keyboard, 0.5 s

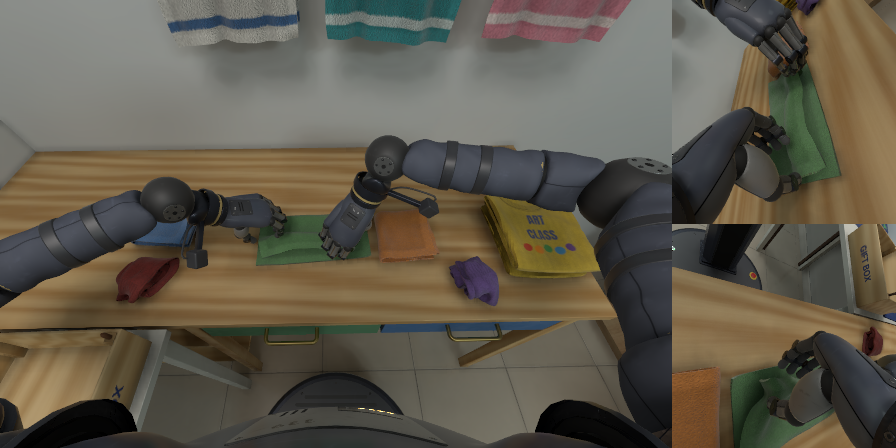R 31 516 322, -1 95 32, -60 25 -76, 39, tips 15 20 124, 21 74 125, 4 74 125, -12 75 121, -28 76 109. L -161 519 340, 0 98 18, -94 6 -33, 40, tips 15 -20 124, 21 -74 125, 4 -74 125, -12 -74 122, -28 -76 109. Base. Head 0 54. Camera 1355, 0 81 58, 100 0 0

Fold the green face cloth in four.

R> d11 r25 w2 k5 e9 j2 L> a5 r24 w1 k3 e4 l1
